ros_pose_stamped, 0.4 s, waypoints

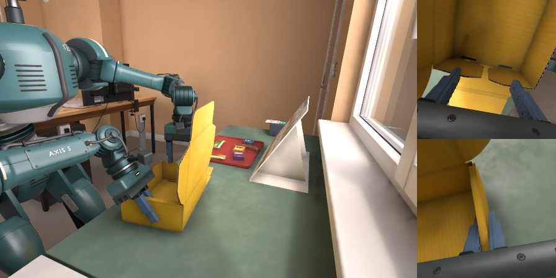R 477 -91 36, 56 2 -82, 5 -100 1, 9. L 455 139 82, 1 0 -100, -100 -5 -1, 79. Base. Camera 722 -514 380, -26 92 -30, 96 28 3
right_pose: {position: {x: 0.4767, y: -0.0915, z: 0.0363}, orientation: {x: -0.955, y: -0.026, z: -0.296, w: 0.003}}
right_gripper: {position: 0.0088}
left_pose: {position: {x: 0.4554, y: 0.1391, z: 0.0817}, orientation: {x: -0.724, y: 0.690, z: -0.004, w: 0.002}}
left_gripper: {position: 0.0791}
base: {forward: 0.0000, left: 0.0000, turn_left: 0.000}

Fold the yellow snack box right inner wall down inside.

right_pose: {position: {x: 0.4776, y: -0.0905, z: 0.0218}, orientation: {x: -0.954, y: -0.028, z: -0.297, w: 0.015}}
right_gripper: {position: 0.0079}
left_pose: {position: {x: 0.4554, y: 0.1387, z: 0.0786}, orientation: {x: -0.723, y: 0.691, z: -0.002, w: -0.002}}
left_gripper: {position: 0.0792}
